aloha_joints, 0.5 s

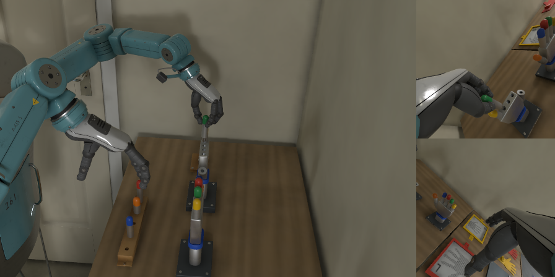R joints 134 45 -75 115 93 -102 70, 437 -174 1209, 0 0 -100, 100 0 0, 96, tips 15 -12 123, 21 106 124, 4 106 125. L joints 127 55 -104 92 94 -63 20, 593 286 1080, 0 0 -100, -95 31 0, 10, tips 16 -33 124, 24 -56 125, 7 -59 126. Torso joints 248. Camera 627 -861 1735, -2 85 -53, 100 5 4
[2.224, 0.965, -1.815, 1.608, 1.633, -1.099, 0.354, 0.10, 0.016, -0.033, 0.124, 0.024, -0.056, 0.125, 0.007, -0.059, 0.126, 2.344, 0.785, -1.312, 1.999, 1.631, -1.788, 1.216, 1.00, 0.015, -0.012, 0.123, 0.021, 0.106, 0.124, 0.004, 0.106, 0.125, 0.248]

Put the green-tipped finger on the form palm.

[2.214, 0.967, -1.819, 1.617, 1.618, -1.086, 0.362, 0.00, 0.017, -0.045, 0.120, 0.022, -0.050, 0.123, 0.006, -0.052, 0.123, 2.344, 0.785, -1.312, 1.999, 1.631, -1.788, 1.216, 1.00, 0.015, -0.012, 0.123, 0.021, 0.106, 0.124, 0.004, 0.106, 0.125, 0.248]
